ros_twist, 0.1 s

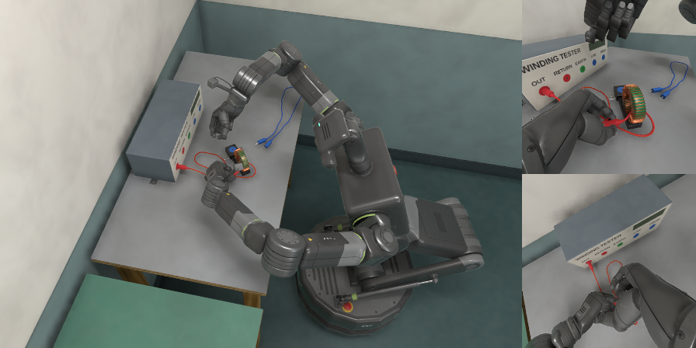R 564 -144 992, 25 70 -67, 44 -70 -57, 13, tips 17 27 107, 17 67 108, 6 43 74, -10 40 66, -21 39 60. L 526 -112 843, -47 -36 -80, -52 85 -8, 0, tips 14 -35 124, 21 -56 126, 6 -45 63, -10 -43 56, -22 -42 51. Base. Camera 501 745 2056, -5 -57 -82, -100 8 1

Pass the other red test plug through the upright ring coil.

right_twist: {linear: {x: 0.000, y: 0.000, z: 0.000}, angular: {x: 0.00, y: 0.00, z: 0.00}}
right_gripper: {position: 0.012}
right_thumb: {thumb_x: 0.000, thumb_y: 0.000, thumb_z: 0.000}
right_index: {index_x: 0.000, index_y: 0.000, index_z: 0.000}
right_middle: {middle_x: 0.000, middle_y: 0.000, middle_z: 0.000}
right_ring: {ring_x: 0.000, ring_y: 0.000, ring_z: 0.000}
right_little: {little_x: 0.000, little_y: 0.000, little_z: 0.000}
left_twist: {linear: {x: 0.010, y: 0.080, z: 0.014}, angular: {x: 0.26, y: -0.31, z: 0.01}}
left_gripper: {position: 0.000}
left_thumb: {thumb_x: 0.000, thumb_y: 0.000, thumb_z: 0.000}
left_index: {index_x: 0.000, index_y: 0.000, index_z: 0.000}
left_middle: {middle_x: 0.000, middle_y: 0.000, middle_z: 0.000}
left_ring: {ring_x: 0.000, ring_y: 0.000, ring_z: 0.000}
left_little: {little_x: 0.000, little_y: 0.000, little_z: 0.000}
cmd_vel: {linear: {x: 0.000, y: 0.000}, angular: {z: 0.00}}
